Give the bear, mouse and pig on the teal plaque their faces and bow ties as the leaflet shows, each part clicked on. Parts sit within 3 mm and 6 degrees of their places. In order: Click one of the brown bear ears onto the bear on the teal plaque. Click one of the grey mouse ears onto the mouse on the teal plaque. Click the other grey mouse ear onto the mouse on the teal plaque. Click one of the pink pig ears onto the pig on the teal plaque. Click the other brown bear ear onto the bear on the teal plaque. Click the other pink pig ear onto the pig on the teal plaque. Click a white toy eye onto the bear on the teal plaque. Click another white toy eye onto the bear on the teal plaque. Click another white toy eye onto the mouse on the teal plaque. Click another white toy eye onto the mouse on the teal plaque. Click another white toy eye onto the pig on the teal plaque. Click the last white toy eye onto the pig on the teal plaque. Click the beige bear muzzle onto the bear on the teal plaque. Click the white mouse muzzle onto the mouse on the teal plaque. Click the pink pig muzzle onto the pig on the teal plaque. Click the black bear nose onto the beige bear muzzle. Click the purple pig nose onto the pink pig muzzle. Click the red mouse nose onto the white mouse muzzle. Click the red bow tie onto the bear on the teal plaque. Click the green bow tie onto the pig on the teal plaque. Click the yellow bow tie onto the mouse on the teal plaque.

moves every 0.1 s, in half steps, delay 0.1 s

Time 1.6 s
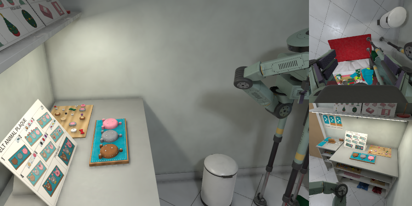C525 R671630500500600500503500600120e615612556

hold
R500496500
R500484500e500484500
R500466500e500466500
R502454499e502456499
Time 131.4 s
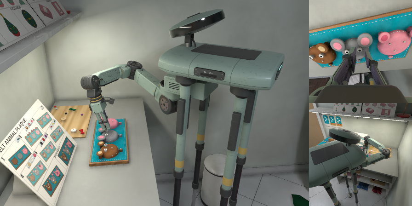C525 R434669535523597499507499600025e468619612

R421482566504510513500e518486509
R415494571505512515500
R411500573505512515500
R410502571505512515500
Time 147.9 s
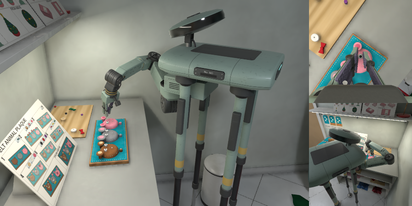C525 R432668566475593527573500568013e497611625

hold
R499514498
R499524498
R499524498
R502518499
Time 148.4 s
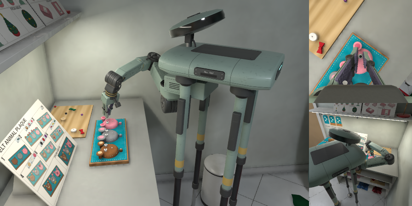C525 R432671565475593527573500568013e496612625

R502514499
R500512500
R498514501
R498516501
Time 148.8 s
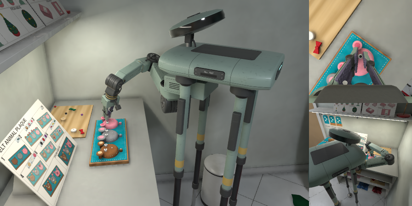C525 R432674565475593527573500568013e496613625

R498518501
R499522503500500500500
R499524503
hold
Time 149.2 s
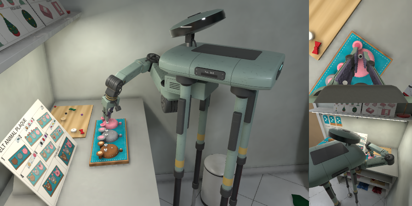C525 R432675565474593527573501568013e495614625

hold
R498512501
R500500500
R500498500
hold
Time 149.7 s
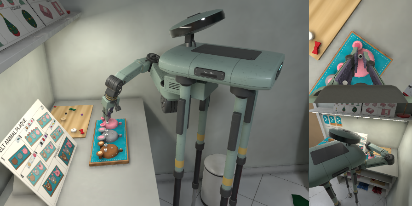C525 R432675565475593527573500568013e495613625

hold
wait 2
R500500500500500500510
R500500500500500500509
hold
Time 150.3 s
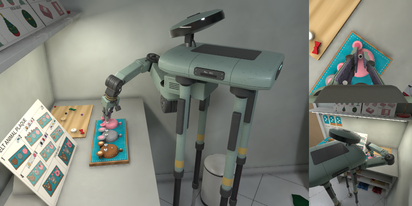C525 R432675565475593527573500568013e495613625

hold
hold
hold
R500490500
